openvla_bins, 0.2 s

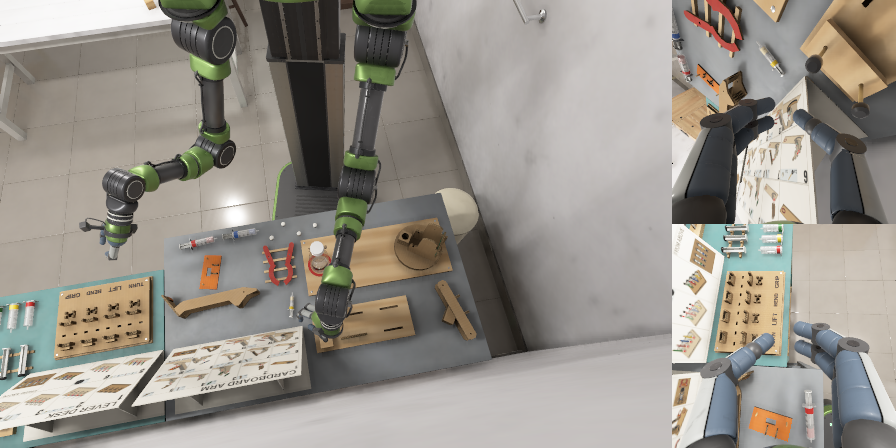R -653 66 1099, -60 46 66, -29 -89 36, 21, tips 0 -20 146, 12 19 147, -12 19 146. L -82 289 1132, -50 20 84, 55 82 14, 20, tips 0 19 146, 12 -18 147, -12 -18 147. Base. Camera 2096, -1 -37 -93

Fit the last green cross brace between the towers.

128 128 128 128 128 128 43 128 128 128 128 128 128 128 128 128 159 134 134 118 159 147 41 128 128 128 128 128 128 128 128 128 128 128 128
